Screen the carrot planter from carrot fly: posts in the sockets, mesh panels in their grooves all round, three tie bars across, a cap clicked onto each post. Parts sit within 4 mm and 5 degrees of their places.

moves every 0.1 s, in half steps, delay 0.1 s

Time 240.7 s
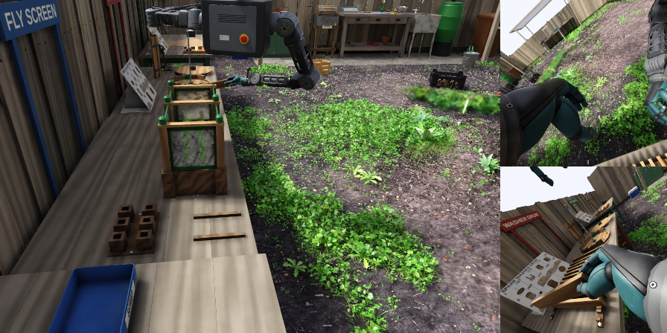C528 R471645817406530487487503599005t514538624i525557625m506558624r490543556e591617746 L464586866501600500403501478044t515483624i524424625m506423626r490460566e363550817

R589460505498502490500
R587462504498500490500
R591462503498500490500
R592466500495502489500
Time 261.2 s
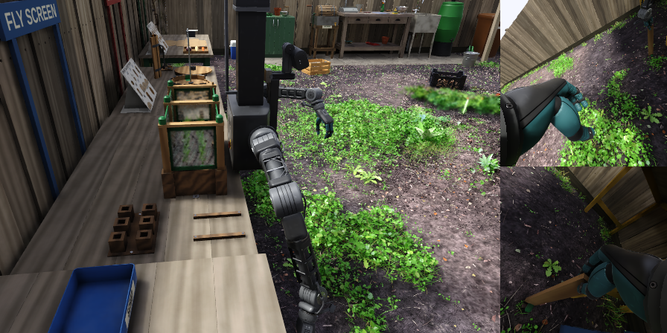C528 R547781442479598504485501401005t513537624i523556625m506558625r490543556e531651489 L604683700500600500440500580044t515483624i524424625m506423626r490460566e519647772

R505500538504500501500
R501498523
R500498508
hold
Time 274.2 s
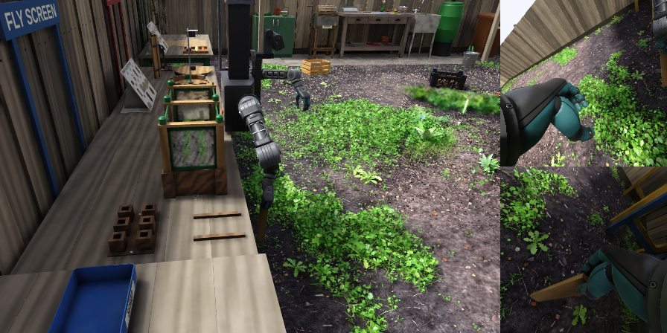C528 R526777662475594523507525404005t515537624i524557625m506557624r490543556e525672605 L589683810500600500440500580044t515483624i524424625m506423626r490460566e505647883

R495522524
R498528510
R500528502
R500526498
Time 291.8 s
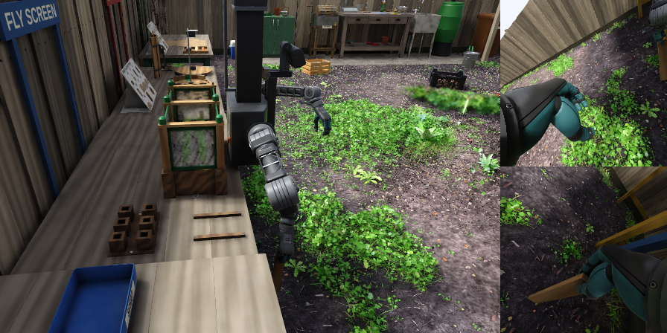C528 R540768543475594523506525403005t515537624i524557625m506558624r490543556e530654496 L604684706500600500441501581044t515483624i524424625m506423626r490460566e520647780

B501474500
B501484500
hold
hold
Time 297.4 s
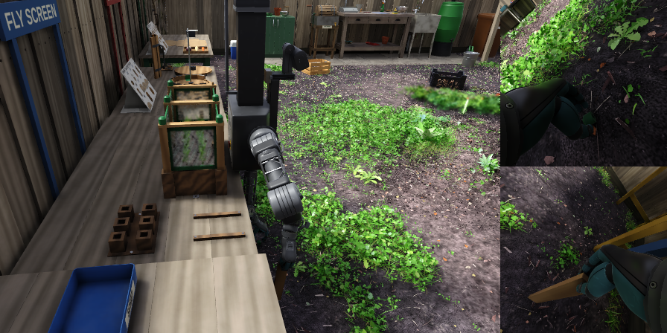C528 R541768536475594523506525403005t515537624i524557625m506557624r490543556e531654489 L521855685485599498402485489031t515475624i524428625m506429625r490460565e508722720

Li500498500r500500501
Lm500499500
hold
L500506498t500498500i500502500m500502500
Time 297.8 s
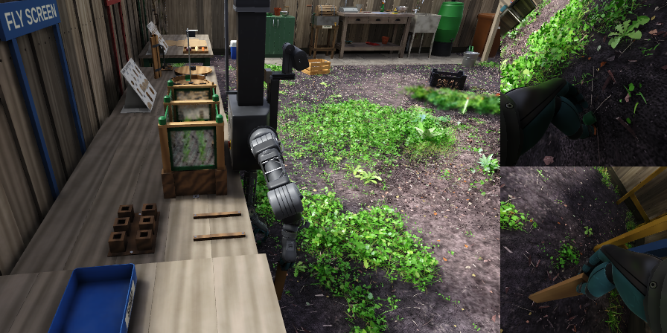C528 R541768536475594523506525404005t515537624i524557625m506557624r490543556e531654489 L521856685485599498402485489038t515480625i524426625m506427626r490460566e508722720

L500516498
L498520498
L499520496502500500500
L498516498
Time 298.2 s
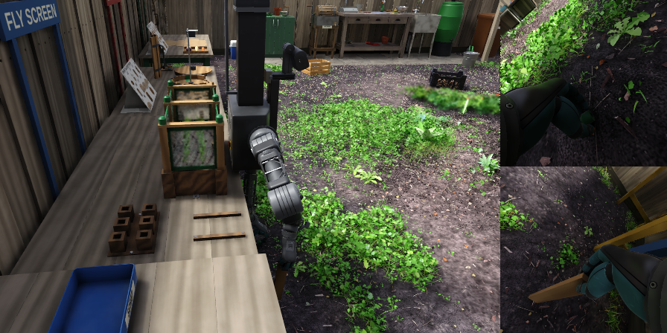C528 R541768536475594523506525403005t515537624i524557625m506557624r490543556e531654489 L521859685485599498402484489034t515478625i524428625m506429626r490460566e508723715

L500512498
hold
hold
L500500502
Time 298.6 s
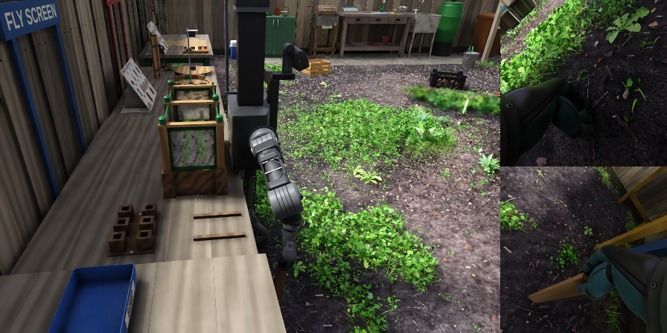C528 R541768536475594523506525403005t515537624i524557625m506557624r490543556e531654489 L521860685485599499402484489034t515478625i524428625m506429626r490460566e507724712

hold
hold
Lt500495500i500505500m500506500
hold
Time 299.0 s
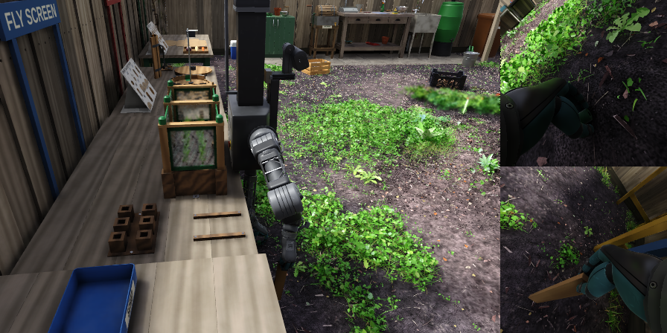C528 R541768536475594523506525403005t515537624i524557625m506557624r490543556e531654489 L521860685485599499402484489032t515477625i524429625m506430626r490460566e507724712

Lt500495500i500505500m500506499
Lt500495500i500505500m500506499
Rt508545472 Lt500495500i500505500m500506500
Lt499500500i500505500m500501500
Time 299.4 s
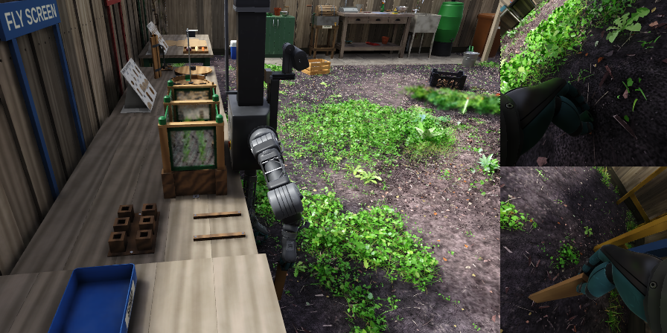C528 R541768536475594523506525403005t515537624i524557625m506557624r490543556e531654489 L521860685485599499402484489022t516473625i524435626m507436626r490460566e507724712

Lt500495499i500501500m500502499
Lt500489497i499503499m500504498r500500498
Lt502483495i499504498m499506497r500500497
Lt501483495i499506498m499507497
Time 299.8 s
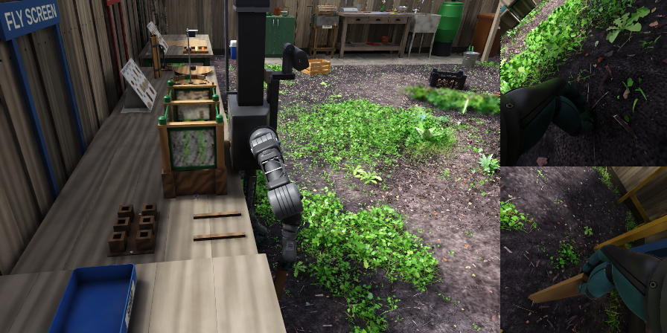C528 R541768536475594523506525403005t515537624i524557625m506557624r490543556e531654489 L521860685484599499402484489020t515472625i524436626m507436626r490460565e507724712

Li499508498m499509497r500500497
Lr500500497
hold
Lr500500497
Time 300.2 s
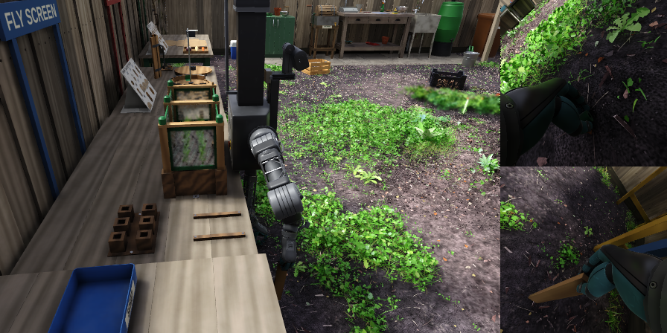C528 R541768536475594523506525403005t515537624i524557625m506557624r490543556e531654489 L521860685485599499402484489020t515471625i524436626m506437626r490460561e507724712

hold
hold
L500488500r500499497
L500476500
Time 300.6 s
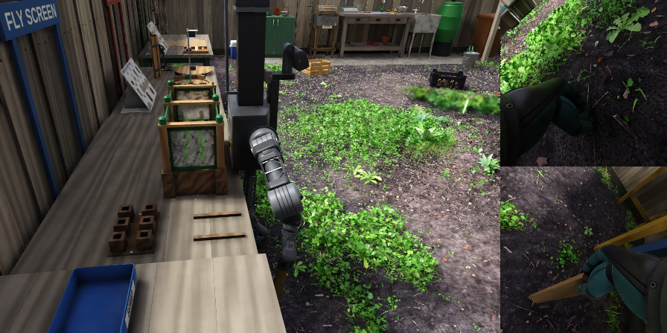C528 R541768536475594523506525403005t515537624i524557625m506557624r490543556e531654489 L521860685484599499402484489020t515471625i524436626m506437626r490459559e508724713

L502468502
L502472502r500499499e511486539
L500482500
hold
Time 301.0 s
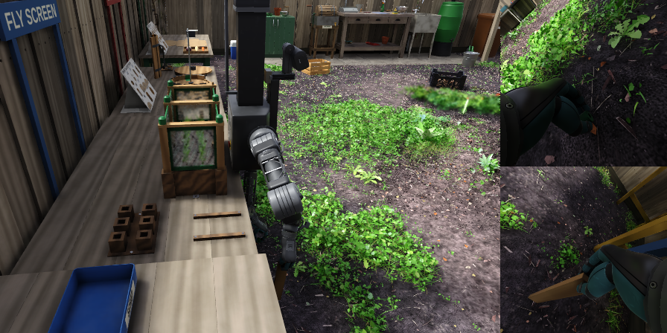C528 R541768537475594523506526404005t515537624i524557625m506557624r490543556e531654489 L521854685485599499402485489020t515471625i524436626m506437626r490458556e509721721

hold
L500500498
hold
R500496502 L502496502
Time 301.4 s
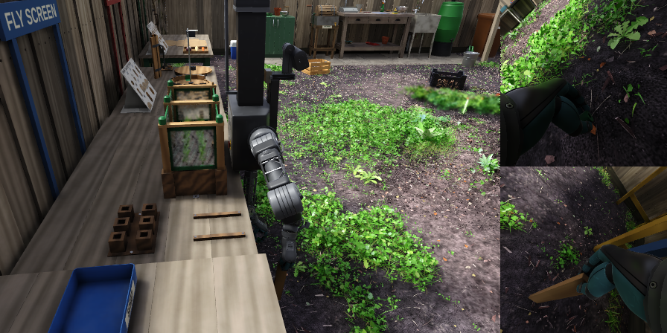C528 R541768536475594523506525403005t515537624i524557625m506557624r490543556e531654489 L521854685484599499402484489020t515471625i524436626m506437626r490458556e509721721

R502486500e500486500 L500486500e500486500
R500472500e500472500 L500472500e500470498
R500456498e500456500 L500458498e500456500
R498446500e498448500 L500448498e500452510
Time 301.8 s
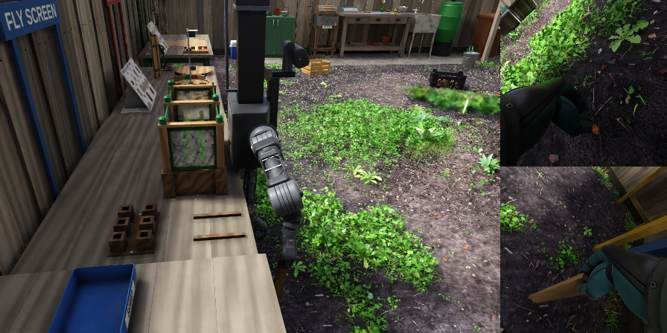C528 R541763536475594523506525403005t515537624i524557625m506557624r490543556e531649489 L521849685484599499402484489020t515471625i524436626m506437626r490458556e509716721

R502446500e496448499 L500446500e500450512
R500452500e498452500 L500452502e501452506
R500456500e500456500 L500456502e500456500
R500456500e500456500 L500456500e500456500
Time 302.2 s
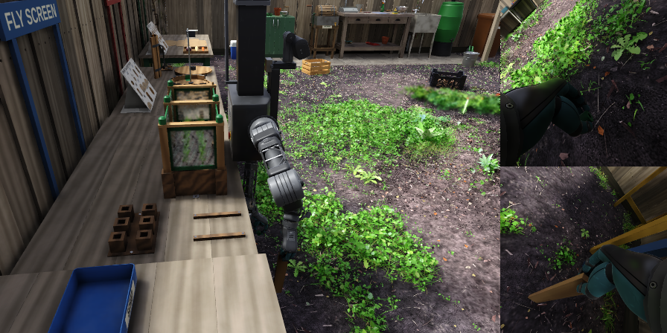C528 R541753536475594523506525403005t515537624i524557625m506557624r490543556e530639489 L521839685484599499402484489020t515471625i524436626m506437626r490458556e509707723

R500456500e500456500 L500456498e500456500
R500456500e500456500 L500456500e500456502
R500458500e500456500 L500458500e500458500
R500458500e500458500 L500458500e500458498
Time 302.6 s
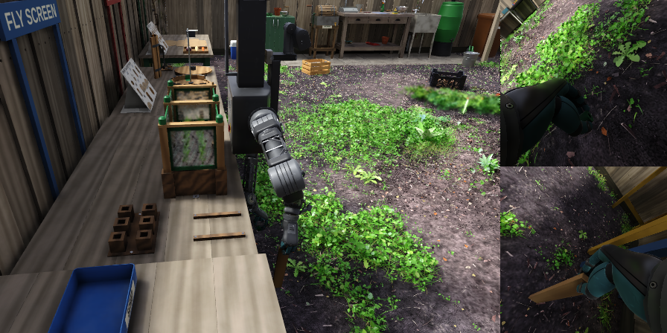C528 R541744536475594523506525403005t515537624i524557625m506557624r490543556e530630489 L521830685485599499402484489020t515471625i524436626m506437626r490458556e509698723

R500458500e500458500 L500458498e500456498
R500458500e502458500 L500460500e499458496
R500468500e504466501 L500470500e499462485
R500482500e504480501 L500482500e499476485
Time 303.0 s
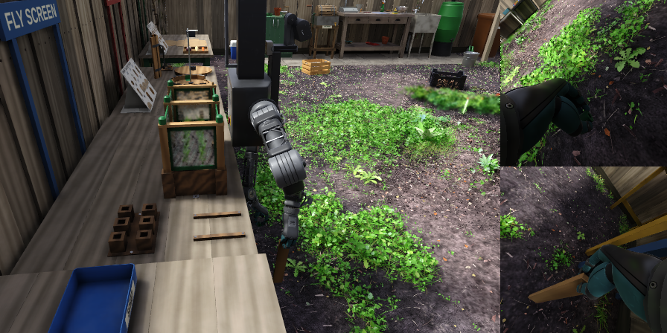C528 R541736536475594523506525403005t515537624i524557625m506557624r490543556e531622489 L521823685485599499402485489020t515471625i524436626m506437626r490458556e509690722

hold
hold
R500498500
hold
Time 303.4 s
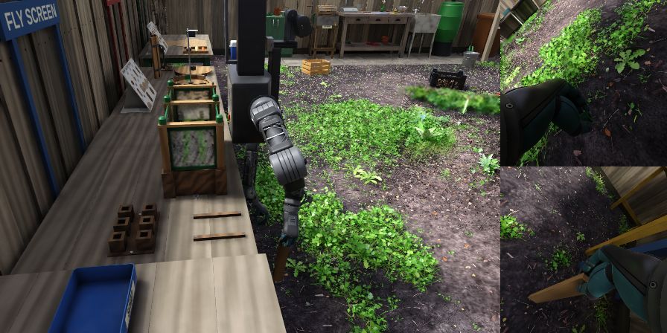C528 R541736536475594523506526404005t515537624i524557625m506557624r490543556e531621489 L521822685485599499402484489020t515471625i524436626m506437626r490458556e509689721

L500500500
hold
R500494500 L500496498
R500488500e500488500 L500488500e502488500
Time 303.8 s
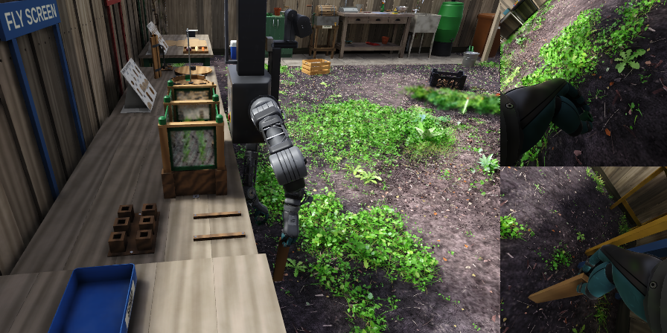C528 R541735536475594523506525403005t515537624i524557625m506557624r490543556e531621489 L521822685484599499402484489020t515471625i524436626m506437626r490458556e509689721

R500480500e500480500 L500480502e500480500
R500474500e500474500 L500474500e501472496
R500468500e500468500 L500470498e500468498
R500460500e500460500 L500462498e500460500
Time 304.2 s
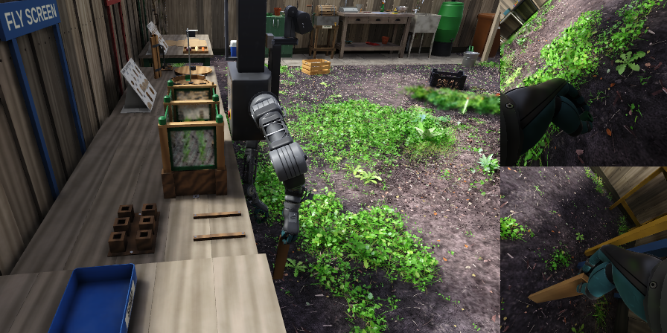C528 R541730536475594523506525403005t515537624i524557625m506557624r490543556e531616489 L521817685485599499402484489020t515471625i524436626m506437626r490458556e509684721

R502454498t507544472m499480489e500454500 L500454500e499456504
R500448500e498450500 L500448500e500452510
R500446500e496448499 L500446502e501450515
R500452500e498452500 L502452500e500454508
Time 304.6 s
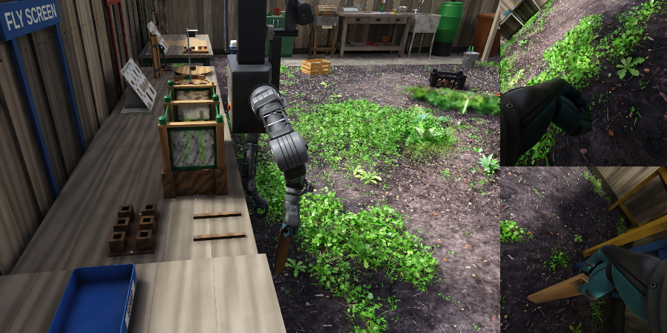C528 R541721536475594523506525403005t514537624i524557625m507558625r490543556e530607489 L521807685484599499402484489020t515471625i524436626m506437626r490458556e509675723

R500456500e500456500 L500458500e500456502
R500458500e500460500 L500460498e500458498
R500456500e500458500 L500458500e500456500
R500456500e500456500 L500456502e500454502
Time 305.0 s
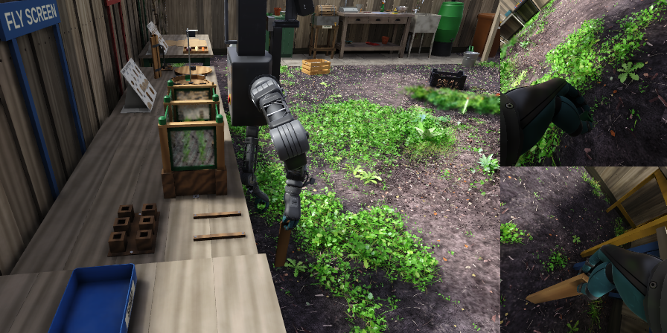C528 R541712536475594523506525403005t514537624i524557625m507558625r490543556e530598489 L521798685484599499402484489020t515471625i524436626m506437626r490458556e509666723

R500458500t508544472m498479487e500458500 L500458502e500456500
R500458500e500458500 L500456500e500456502
R500458500e500458500 L500458498e500456500
R500456500e500456500 L500458500e500456500
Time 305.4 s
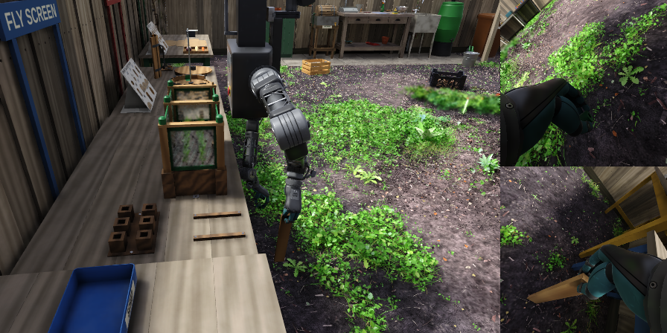C528 R541703536475594523506525403005t514537624i524557625m506558624r490543556e530589489 L521789685484599499402484489020t515471625i524436626m506437626r490458556e509657723

R500458500e500458500 L500460500e500458498
R500458500e500458500 L500458500e500458500
R500458500e500458500 L500458500e500456500
R500458500e500458500 L500458500t500485496i499508497m500509496r500499500e500456500
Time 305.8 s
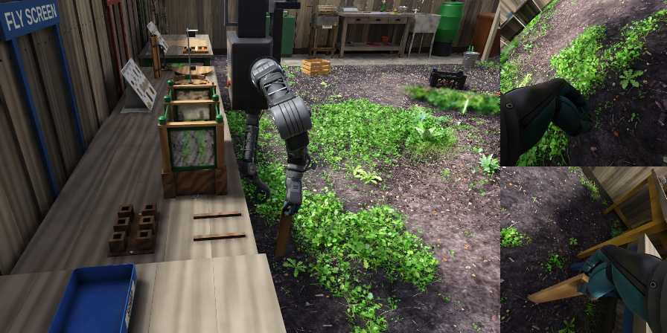C528 R541695536475594523506525403005t514537624i524557625m506558624r490543556e530581489 L521781685485599499402484489020t515471625i524436626m506437626r490458556e509649723

R500456500e500456500 L500458500e500456500
R500456500e500456500 L500456498e500456500
R500456500e500456500 L500456500e500456500
R500458500e500456500 L500458500e500456500
